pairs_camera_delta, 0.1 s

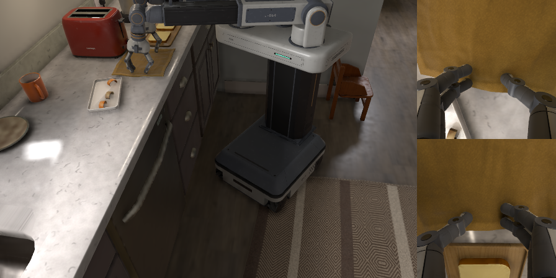R -279 -428 1599, 6 74 67, -99 -4 13, 39, tips 0 -29 146, 12 28 147, -12 28 147. L -302 -305 1461, -12 71 69, 99 17 -1, 40, tips 0 29 145, 12 -28 146, -12 -28 147. Camera 1682, -7 -73 -68

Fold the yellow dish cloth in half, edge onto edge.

R: position x=+0 y=+3 z=+2 grip=+2 thumb thumb_x=+0 thumb_y=-1 thumb_z=+0 index index_x=+0 index_y=+1 index_z=+0 middle middle_x=+0 middle_y=+1 middle_z=+0 | L: position x=+0 y=+2 z=+2 grip=+1 thumb thumb_x=+0 thumb_y=+1 thumb_z=+1 index index_x=+0 index_y=+0 index_z=+0 middle middle_x=+0 middle_y=+0 middle_z=+0
